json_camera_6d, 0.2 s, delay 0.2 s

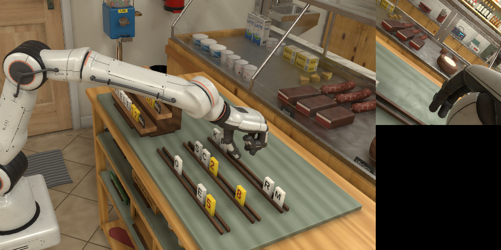R 166 75 1170, 14 79 59, 87 -38 31, 23, tips 21 44 176, 34 89 178, 9 89 178, -14 57 94, -30 55 85. Base. Camera 784, 6 -86 -51
{"arm": {"position": [0.166, 0.075, 1.170], "rotation": [-0.471, -0.474, 0.744, 0.871, -0.382, 0.308], "gripper": 0.023, "thumb": [0.021, 0.044, 0.176], "index": [0.034, 0.089, 0.178], "middle": [0.009, 0.089, 0.178], "ring": [-0.014, 0.057, 0.094], "little": [-0.030, 0.055, 0.085]}, "base": [0.000, 0.000, 0.000]}

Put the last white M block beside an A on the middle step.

{"arm": {"position": [0.236, 0.132, 1.125], "rotation": [-0.467, -0.471, 0.749, 0.872, -0.386, 0.301], "gripper": 0.024, "thumb": [0.021, 0.044, 0.176], "index": [0.034, 0.089, 0.178], "middle": [0.009, 0.089, 0.178], "ring": [-0.014, 0.057, 0.094], "little": [-0.030, 0.055, 0.085]}, "base": [0.000, 0.000, 0.000]}
